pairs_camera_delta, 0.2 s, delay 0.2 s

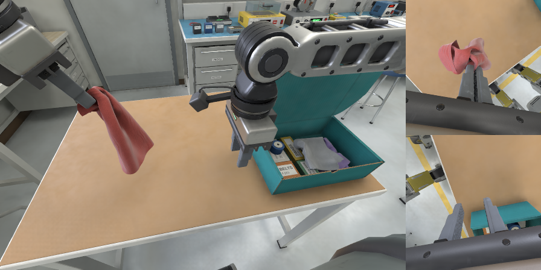R 78 40 370, 0 70 71, -17 -70 69, 34. L -200 -62 289, 19 45 87, 77 48 -42, 2. Base. Head -17 46. Camera 466, 0 -70 -72

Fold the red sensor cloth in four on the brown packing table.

R: position x=+7 y=+1 z=-1 | L: position x=+13 y=+15 z=+0 rotation rx=-0.9 ry=+8.0 rz=+11.9 grip=-2 | base forward=+0 left=+0 turn_left=+0.0
